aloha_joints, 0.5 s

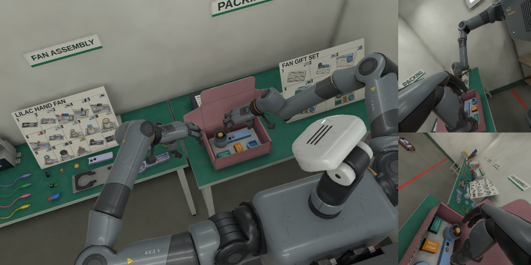R joints 98 46 -126 99 24 1 61, 576 8 945, 20 1 -98, 25 97 6, 69, tips 17 3 125, 27 88 125, 6 88 125, -16 86 121. L joints -16 95 29 124 142 -63 -46, 414 239 1152, -4 -27 -96, -29 93 -25, 65, tips 17 -5 124, 27 -86 125, 6 -87 125, -16 -87 121. Torso joints 721. Base. Camera -144 267 2004, 58 -7 -81, -26 -96 -10
[-0.284, 1.659, 0.501, 2.173, 2.475, -1.103, -0.802, 0.67, 0.017, -0.005, 0.124, 0.027, -0.086, 0.125, 0.006, -0.087, 0.125, -0.016, -0.087, 0.121, 1.717, 0.798, -2.199, 1.732, 0.425, 0.010, 1.061, 0.71, 0.017, 0.003, 0.125, 0.027, 0.088, 0.125, 0.006, 0.088, 0.125, -0.016, 0.086, 0.121, 0.721, 0.000, 0.000, 0.000]

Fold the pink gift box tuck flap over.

[0.232, 1.481, -0.201, 2.057, 2.234, -1.029, -0.997, 0.45, 0.017, -0.016, 0.124, 0.027, -0.075, 0.124, 0.006, -0.076, 0.125, -0.016, -0.076, 0.121, 1.638, 0.926, -2.018, 1.871, 0.423, -0.263, 1.224, 0.42, 0.017, 0.017, 0.124, 0.025, 0.073, 0.125, 0.006, 0.073, 0.125, -0.015, 0.073, 0.121, 0.723, 0.000, 0.000, 0.000]
